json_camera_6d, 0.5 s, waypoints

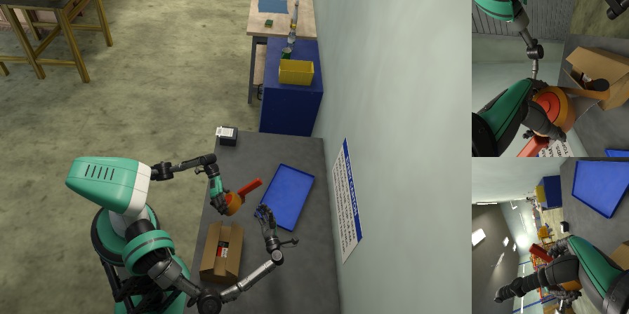R 112 228 1461, -55 -84 1, 32 -20 93, 93, tips 75 -29 98, 21 78 125, 4 79 126, -13 78 122, -35 89 109. L -44 214 1569, 65 63 42, 29 -72 63, 96, tips 15 10 124, 21 -110 122, 4 -108 125, -13 -105 122, -28 -100 104. Base. Camera 2457, 3 -65 -76
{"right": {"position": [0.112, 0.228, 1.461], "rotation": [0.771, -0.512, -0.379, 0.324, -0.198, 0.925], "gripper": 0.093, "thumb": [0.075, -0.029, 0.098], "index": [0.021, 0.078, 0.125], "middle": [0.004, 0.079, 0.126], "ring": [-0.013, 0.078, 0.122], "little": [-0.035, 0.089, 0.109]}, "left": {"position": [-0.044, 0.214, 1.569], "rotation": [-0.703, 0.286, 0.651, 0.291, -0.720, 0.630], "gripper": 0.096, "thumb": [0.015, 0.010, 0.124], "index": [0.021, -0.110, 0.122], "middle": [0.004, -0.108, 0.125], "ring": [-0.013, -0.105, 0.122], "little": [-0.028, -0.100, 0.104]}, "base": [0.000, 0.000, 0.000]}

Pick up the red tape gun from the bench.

{"right": {"position": [0.111, 0.229, 1.474], "rotation": [0.771, -0.512, -0.379, 0.324, -0.198, 0.925], "gripper": 0.095, "thumb": [0.030, -0.032, 0.113], "index": [0.021, 0.077, 0.125], "middle": [0.004, 0.079, 0.125], "ring": [-0.013, 0.078, 0.122], "little": [-0.036, 0.092, 0.108]}, "left": {"position": [-0.043, 0.222, 1.578], "rotation": [-0.706, 0.285, 0.649, 0.291, -0.718, 0.632], "gripper": 0.089, "thumb": [0.011, -0.039, 0.125], "index": [0.019, -0.087, 0.128], "middle": [0.004, -0.087, 0.127], "ring": [-0.010, -0.095, 0.124], "little": [-0.028, -0.100, 0.104]}, "base": [0.000, 0.000, 0.000]}
